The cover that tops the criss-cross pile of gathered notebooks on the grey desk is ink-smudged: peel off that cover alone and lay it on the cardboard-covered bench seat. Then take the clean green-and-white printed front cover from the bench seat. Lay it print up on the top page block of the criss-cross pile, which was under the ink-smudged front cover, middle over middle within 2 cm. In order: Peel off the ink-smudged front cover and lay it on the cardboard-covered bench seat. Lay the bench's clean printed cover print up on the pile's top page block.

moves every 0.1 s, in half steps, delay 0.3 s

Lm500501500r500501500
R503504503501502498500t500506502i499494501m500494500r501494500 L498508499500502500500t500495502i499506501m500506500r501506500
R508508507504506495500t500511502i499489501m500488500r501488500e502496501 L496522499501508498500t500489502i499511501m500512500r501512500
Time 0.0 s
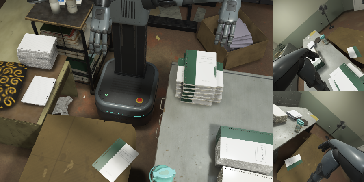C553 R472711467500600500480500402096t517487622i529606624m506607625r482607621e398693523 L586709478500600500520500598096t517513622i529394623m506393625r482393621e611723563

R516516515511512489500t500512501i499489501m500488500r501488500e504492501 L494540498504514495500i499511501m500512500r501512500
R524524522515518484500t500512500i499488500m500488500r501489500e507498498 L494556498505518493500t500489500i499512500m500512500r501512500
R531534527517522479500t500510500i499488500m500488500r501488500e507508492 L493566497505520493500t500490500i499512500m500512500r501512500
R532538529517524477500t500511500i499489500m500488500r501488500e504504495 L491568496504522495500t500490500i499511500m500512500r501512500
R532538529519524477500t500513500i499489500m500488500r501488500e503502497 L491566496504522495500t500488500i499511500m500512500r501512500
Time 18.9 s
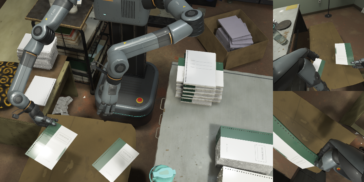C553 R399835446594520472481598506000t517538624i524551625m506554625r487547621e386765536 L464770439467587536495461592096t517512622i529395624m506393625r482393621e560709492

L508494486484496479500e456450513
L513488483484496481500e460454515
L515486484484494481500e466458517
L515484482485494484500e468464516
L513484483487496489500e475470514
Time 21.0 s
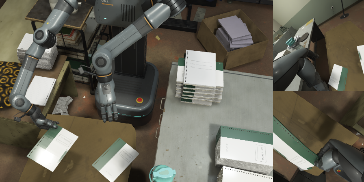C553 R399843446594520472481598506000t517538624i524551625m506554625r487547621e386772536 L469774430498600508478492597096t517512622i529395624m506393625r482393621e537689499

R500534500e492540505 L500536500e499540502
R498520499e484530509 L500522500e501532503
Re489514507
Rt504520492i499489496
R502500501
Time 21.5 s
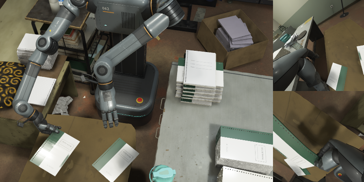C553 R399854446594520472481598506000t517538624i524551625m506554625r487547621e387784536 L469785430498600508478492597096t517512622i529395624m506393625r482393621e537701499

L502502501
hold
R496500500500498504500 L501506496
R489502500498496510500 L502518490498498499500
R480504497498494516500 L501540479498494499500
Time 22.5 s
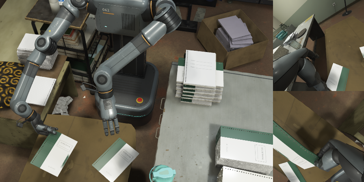C553 R393856445592532476467594503000t517539623i524551625m506554625r487547621e385783535 L470796424498600508474492596096t517512622i529395624m506393625r482393621e534708496

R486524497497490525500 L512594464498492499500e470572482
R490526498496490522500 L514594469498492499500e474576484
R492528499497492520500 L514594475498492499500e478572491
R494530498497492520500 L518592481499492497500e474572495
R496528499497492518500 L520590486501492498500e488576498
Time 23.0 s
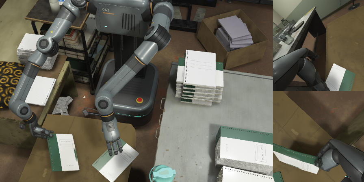C553 R388863445584552485447585496000t517539623i524551625m506554625r487547621e389781531 L472821413499600507466493594096t517512622i529395624m506393625r482393621e525727489

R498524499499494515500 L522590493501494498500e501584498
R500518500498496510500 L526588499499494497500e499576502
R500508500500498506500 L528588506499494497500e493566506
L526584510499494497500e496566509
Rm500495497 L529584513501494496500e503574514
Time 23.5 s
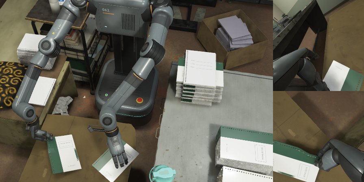C553 R386870444576564489435575489000t517539623i524551625m506554625r487547621e391782530 L477846409500600508460492591096t517512622i529395624m506393625r482393621e521748488

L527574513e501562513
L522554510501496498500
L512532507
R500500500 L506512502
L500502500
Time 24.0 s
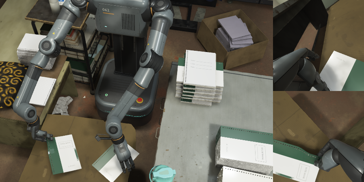C553 R386871444575565489434574489000t517539623i524551625m506554625r487547621e391782529 L484867412502600509456493589096t517512622i529395624m506393625r482393621e520766491

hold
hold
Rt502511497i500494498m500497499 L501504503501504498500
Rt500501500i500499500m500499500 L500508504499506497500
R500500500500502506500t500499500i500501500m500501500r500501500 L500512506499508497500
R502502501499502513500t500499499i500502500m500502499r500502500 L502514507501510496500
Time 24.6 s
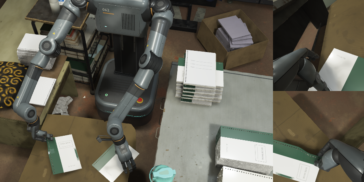C553 R386871444575565489434574489000t517539623i524551625m506554624r487547621e392783529 L485870413503600509455493589096t517512622i529395624m506393625r482393621e520769492

R500502504502504524500t500499499i500505501m500503499r500503500 L501516509501510496500
R500502504500506534500t500498500i500505501m500503500r500504500 L499516508500510496500
R500502506499506536500t501493500i501514500m500508501r499510500 L502516507500510496500e505514504
R496504509501504532500t501486500i502521498m500512501r499514500 L502514507500510496500e509514504
R489502517501504526500t500479499i502524496m500513500r498517500 L501512503
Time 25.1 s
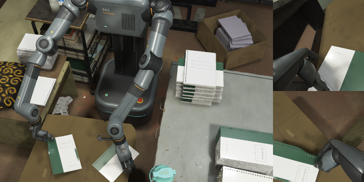C553 R386871445568572488427567490002t517535624i524551625m506556624r487549621e387780531 L486873415506599509462494592096t517512622i529395624m506393625r482393621e520771492

R483498523502504518500t500488500i501515499m500511500r499511500 L499510502500502500500
R482490530505504508500t499496500i500504501r499510500 L499506502
R487478534510506502500t500502500r499507500 L500506500
R493464540515508493500 L500506500
R499454542518510487500 L500506500
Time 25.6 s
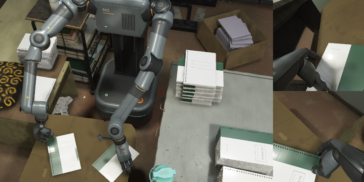C553 R383872448546587485411546494040t517517623i526576623m506571625r486567621e381771532 L486877416510599508468495595096t517512622i529395624m506393625r482393621e520774493

R501458537516510487500t500501500
R503468527512508490500 Li500498499
R501484513509504493500
R501494503 Li500497499
hold
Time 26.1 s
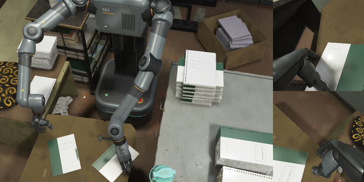C553 R381864458550586492414550506038t517519623i526574625m506574625r485574621e373764537 L486878416510599508468495595096t517512622i529395624m506393624r482393621e519776494

hold
R507498511499504497500 L496502505i500497499
R512494526497508492500 L490502509i500499500
R520490548495514485500 L481502516i500501501
R530488567493520478500 L473502522501500503500
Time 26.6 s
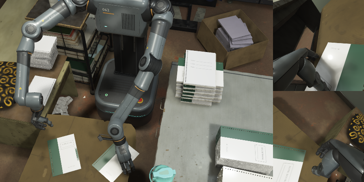C553 R381861460552585494416553510038t517520623i526574625m506574625r485574621e373763538 L486878416510599508468496595096t517512622i529393623m506393624r482393621e520776494

R539490577493524474500 L467502524m500502501e501504503
R546492577493526474500 L465502523500502504500m500503501e501506503
R553496576493526474500 L467502524e497502501
R558502573490526475500 L467504524500500504500m500504501e491498501
R560508572490526475500 L467504526
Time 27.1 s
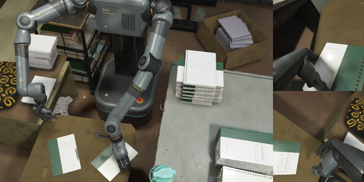C553 R388859473562576482426565519038t517520623i526574625m506574625r485574621e363758551 L480878420509599508468496595096t517512622i529394624m506391624r482393621e519776494

R564512569490526477500 L467504526501502503500
R571516566487526478500 L468504528501502503500m500504501
R576520565487528478500 L470504529501500503500
R573522562488526481500 L470504529
R569522556488524481500 L470504529501500503500m500504501
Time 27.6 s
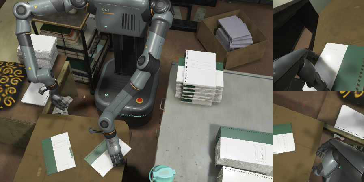C553 R404859492570558459449581527038t517520623i526574625m506574625r485574621e358755568 L471878426507600506468496595096t517513622i529395624m506392624r482393621e517775495

R555516542491518484500 L470504529
R536508529495512490500 L471504532503502503500m500504501
R517504513 L473504532
R505502504500502500500 L473504531m500505501
L475504527
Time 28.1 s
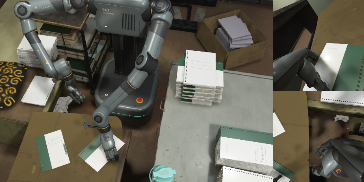C553 R423863507567540437471592527038t517520623i526574625m506574625r485574621e357758574 L463878433506600505468497595096t517513622i529395624m506392625r482393621e515775495

R500502500 L481504523e486496503
L491504514
hold
hold
L504506500
